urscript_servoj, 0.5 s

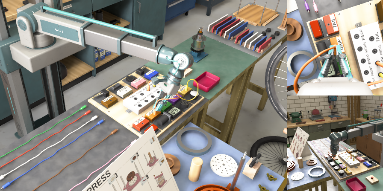R joints -14 91 164 151 -25 -105 115, 773 81 70, -13 -45 -88, -97 26 1, 5. Torso joints 624. Camera 1369 -743 960, -49 60 -63, 75 66 5
servoj([-0.2398, 1.5923, 0.164, 0.151, -0.4344, -1.8268, 2.0097])
rq_move(241)
set_torso([0.624])

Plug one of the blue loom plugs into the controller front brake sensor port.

servoj([-0.2426, 1.5983, 0.165, 0.152, -0.4344, -1.8334, 2.0099])
rq_move(202)
